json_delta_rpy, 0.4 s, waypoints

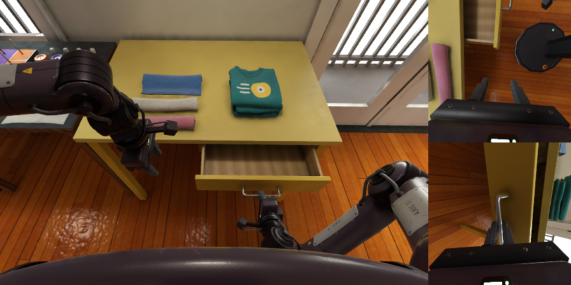R 373 -169 698, 82 -1 -57, 57 0 82, 11. L 388 158 932, 7 -11 -99, -100 1 -7, 50. Base. Head 0 56. Camera 127 0 1416, 55 0 -83, 0 -100 0

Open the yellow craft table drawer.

{"right": {"position": {"x": -72.6, "y": 0.9, "z": 0.0}, "rotation": {"roll": 1.0, "pitch": 22.8, "yaw": 0.1}, "grip": 0.00}, "left": {"position": {"x": -0.2, "y": 0.0, "z": 0.0}}, "base": {"forward": 0.2, "left": 0.1, "turn_left": 0.0}}
